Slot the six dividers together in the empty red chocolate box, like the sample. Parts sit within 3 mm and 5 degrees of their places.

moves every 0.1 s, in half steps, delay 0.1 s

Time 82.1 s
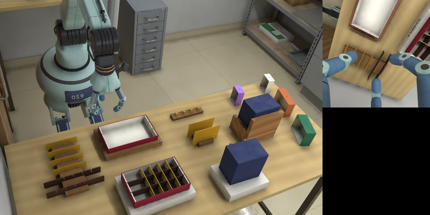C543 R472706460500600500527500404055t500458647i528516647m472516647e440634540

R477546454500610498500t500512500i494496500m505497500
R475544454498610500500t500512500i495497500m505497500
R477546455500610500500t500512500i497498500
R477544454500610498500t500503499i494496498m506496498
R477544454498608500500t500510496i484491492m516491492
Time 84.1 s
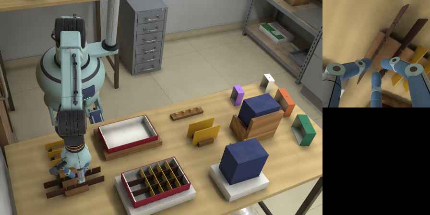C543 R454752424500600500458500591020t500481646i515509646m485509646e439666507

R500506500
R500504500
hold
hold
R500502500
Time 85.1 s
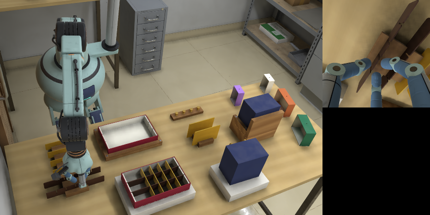C543 R454758424500600500458500591020t500481646i515509646m485509646e439669505

R500516500
hold
R500502500
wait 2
Rt500504500i496498500m504498500
hold
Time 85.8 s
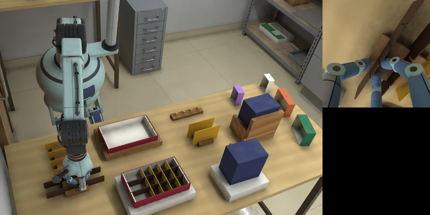C543 R454761424500600500458500591020t500481646i515509646m485509646e440670505

Rt500504500i496498500m504497500
Rt500504500i496497500m504497500
Rt500504500i496497500m504497500
Rt500504500i496497500m504498500
Rt500504500i496498500m504497500
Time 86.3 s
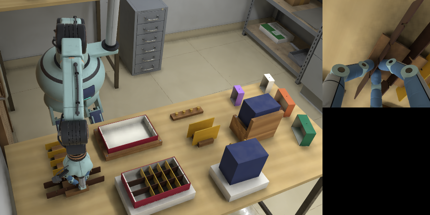C543 R454761424500600500458500591007t500488646i510506647m490506647e440670505

Rt500499500m505497500
Rt500501499i499499499m503498499
Rt500506497i493496496m506496496
Rt500511495i487493492m512493491
Rt500514493i483490489m516491488
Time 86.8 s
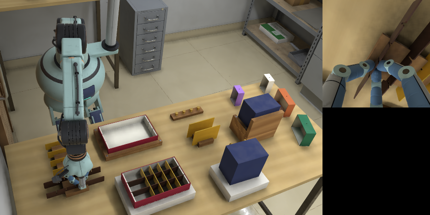C543 R454761424500600500458500591002t500489646i507504647m493504647e440670505

R500498500m515491489
R500490500
R500476500
R500446502
R501422504500496500500
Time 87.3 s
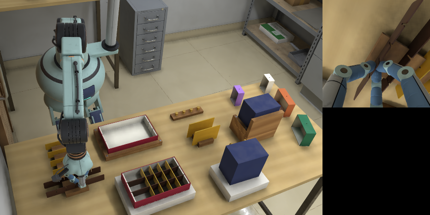C543 R454759424500600500458500591000t500491646i506504646m494504646e439669505

R504418511498484500500
R510430520498472500500
R517460533500454500500
R522484543500436500500
R526496550500428500500
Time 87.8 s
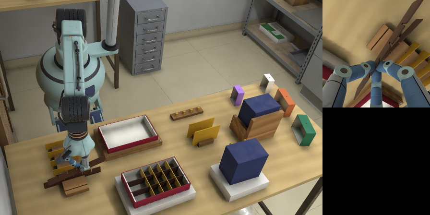C543 R456741428500600499440501580000t500491646i506504646m494504646e439659512

R526500552500426500500
R529500554500424500500
R528500552500424500500
R526500552500424500500
R526500552502424500500
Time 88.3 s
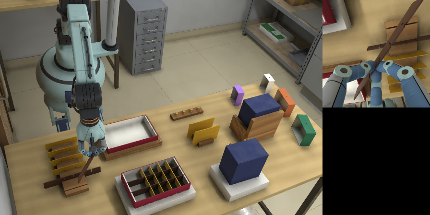C543 R464741442501600499402501521000t500491646i506504646m494504646e442648522

R526500552502424500500
R529502554502424500500
R526500552502424498500
R526500552502424498500
R526500552500424500500
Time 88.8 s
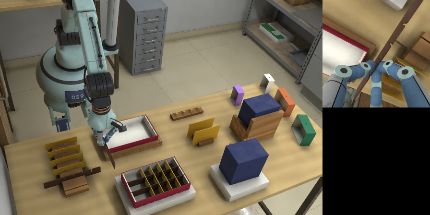C543 R471741457502600501413502451000t500491646i506504646m494504646e443641531

R529500554500422500500
R529500554502424500500
R526500552502424502500
R526500550502424502500
R528502552502424500500
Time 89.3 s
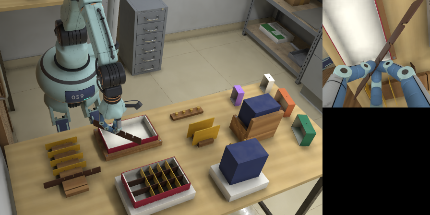C543 R479741471501600503467503406000t500491646i506504646m494504646e444636538

R528502552502426500500
R525504548502430502500
R520522539502442502500
R513538528502460500500
R509538515502476500500
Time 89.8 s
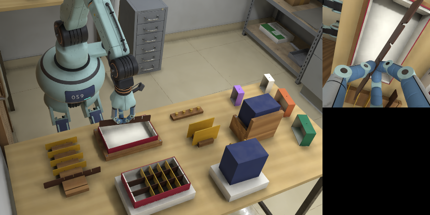C543 R485743484498600504532505405000t500491646i506504646m494504646e446634544

R505528505500490500500
R500516502
hold
hold
R500500500
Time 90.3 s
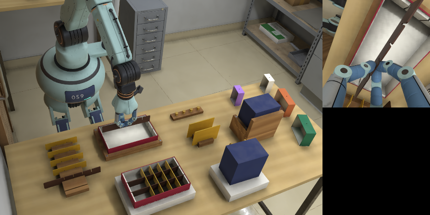C543 R486749487498600504542505409000t500491646i506504646m494504646e448635542

hold
R498502500503500493500
R494502499506500487500
R496504499
R500506498501500496500
R500506500
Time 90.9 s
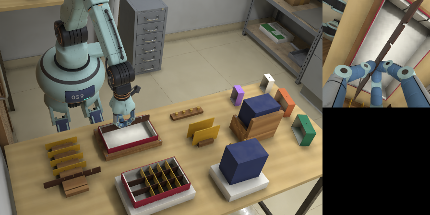C543 R486750487504600507542505410000t500491646i506504646m494504646e447635542

R498504500
R498504500
R498504498500500502500
R498504498
R498504500498500502500
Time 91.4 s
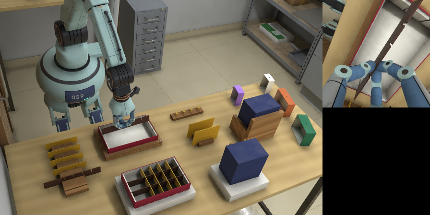C543 R485751486504600507542505410000t500491646i506504646m494504646e447635541

R500502500
R502502498498500502500
R502504500
R500504502498500502500
R500502502
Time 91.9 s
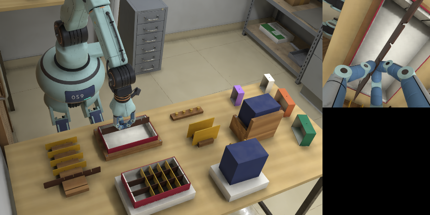C543 R486752486502600506542505410000t500491646i506504646m494504646e448636541

R502502502500500502500
hold
hold
hold
R500502500
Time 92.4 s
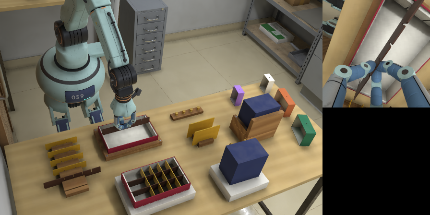C543 R486753487501600506542505410000t500491646i506504646m494504646e448636541

R500506498
R500510498
R500510500
R500510500
R500508500
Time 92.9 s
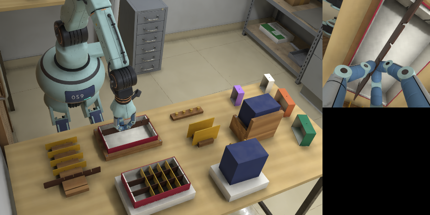C543 R486754486501600506542505410000t500491646i506504646m494504646e449637540

R500508500
R500510500
R500510500
R500510500
R500510500
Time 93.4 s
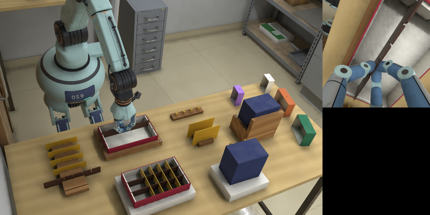C543 R486757486501600506542505410000t500491646i506504646m494504646e449638539

R500510500
hold
hold
hold
Rt500506497i492495495m508495495
Rt500499500i499500500m501500500
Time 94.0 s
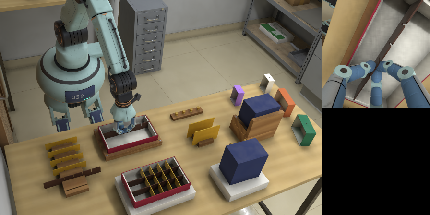C543 R486759486501600506542505410000t500491646i506504646m494504646e450638538

Rt500498500i502501500m498501500
Rt500496500i504502500m497502500
Rt500492500i508504500m492504500
Rt500492500i508504500
Rt500496500m494503500
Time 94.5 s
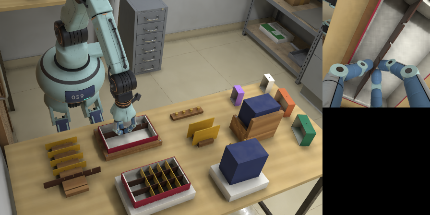C543 R486759486501600506542505410012t500484646i511507646m489507646e450638538

hold
Rm498501500
hold
R500494500
R500482500
R498468498
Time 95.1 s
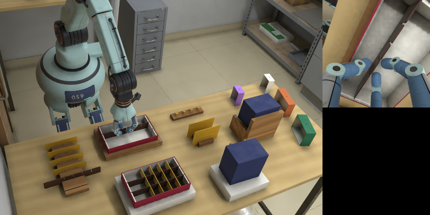C543 R486758486501600506542505410021t500481646i515509646m484509646e450638538

R493454493
R479458474
R461480446498500500500
R442494419
R428498400496500501500
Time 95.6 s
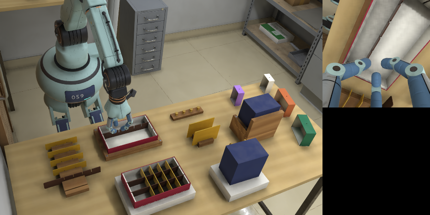C543 R480749478501600505542504410021t500481646i515509646m484509646e446636539

R420500391
R418500389496500501500
R418500391494500503500
R420500391494500503500
R425504396
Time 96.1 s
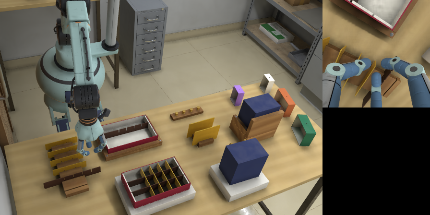C543 R458749448500600502542502409021t500481646i515509646m484509646e440645524

R434514409496500501500
R448520430
R472522461496500501500
R489516484
R497508494
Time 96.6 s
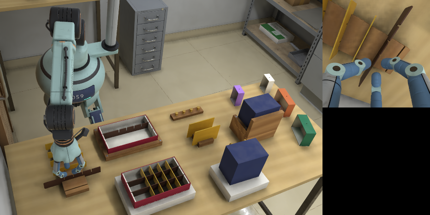C543 R444753430500600500542500409021t500481646i515509646m484509646e435659511

hold
hold
hold
R502510502
R502522500500502500500
R502528500
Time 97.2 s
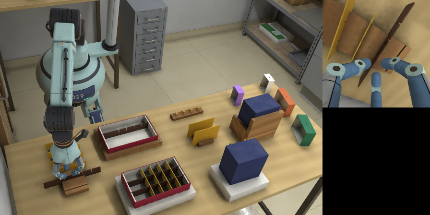C543 R444755429500600500542500409021t500481646i515509646m484509646e435660510

R502530500
R500524500
R500516500
hold
R500502500
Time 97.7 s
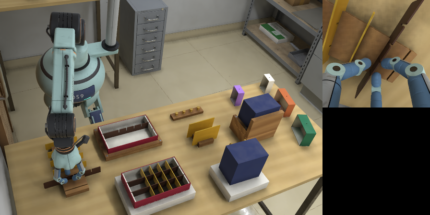C543 R444761429500600500542500409021t500481646i515509646m484509646e435662508

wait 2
Rt500505500i496498500m504498500
hold
Ri496498500m504498500
Rt500505500i496497500m504497500
Ri496497500m504497500
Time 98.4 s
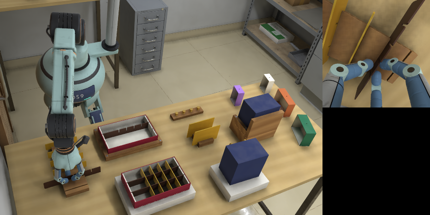C543 R444761429500600500542500409013t500486646i512507646m488507647e435662508

Rt500505500i496497500m504497500
Rt500505500i496497500m505497500
Rt500499500i499500500m505497500
Rt500501499i498499499
Rt500507496i492495495m507496495
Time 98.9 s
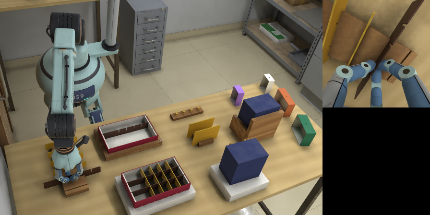C543 R444761429500600500542500409004t500490647i509505648m492505648e435662508

Rt500512494i487492492m512493491
Rt500515493i484490489m516490488
R500494500m515490489
R500484500t500513493
R500464502
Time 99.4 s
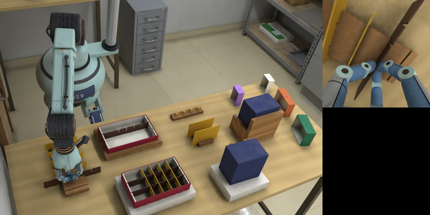C543 R444761429500600500542500409000t500491646i506504646m494504646e435662508

R502438502
R510432512
R526446528
R546468548
R566486569502500502500
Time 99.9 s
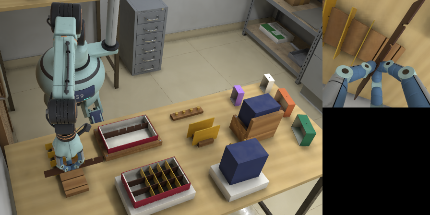C543 R447747432500600500542500409000t500492646i506504646m494504646e436655514

R579496585504500501500
R586500589504500501500
R586500589
R589500593504500501500
R586500589
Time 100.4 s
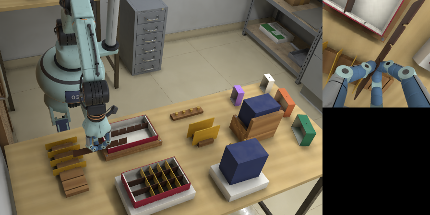C543 R468746455499600501541502409000t500492646i506504646m494504646e444644528

R584502586504500499500
R571504576
R551510553504500499500
R531514533
R513516514
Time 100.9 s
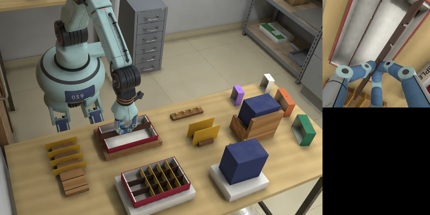C543 R488747476498600504541504409000t500492646i506504646m494504646e450639537

R505514503
hold
Ri485491490m514490490
hold
hold
